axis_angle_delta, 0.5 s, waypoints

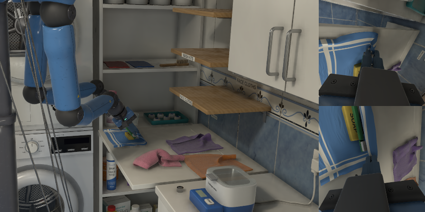R 463 123 60, 61 22 -76, 78 -2 62, 2. L 465 317 60, 63 -1 -78, 78 -2 63, 7. Base. Camera -122 -1687 677, 35 90 -25, 94 -35 3

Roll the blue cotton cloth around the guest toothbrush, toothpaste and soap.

right position: -1.8 0.0 -1.4; rotation: 0.04 -1.00 -0.02 3.1; gripper: 0.0
left position: -1.8 -0.1 -1.6; rotation: -0.05 -0.99 0.13 2.9; gripper: 0.4
base: 0.0 0.0 0.0
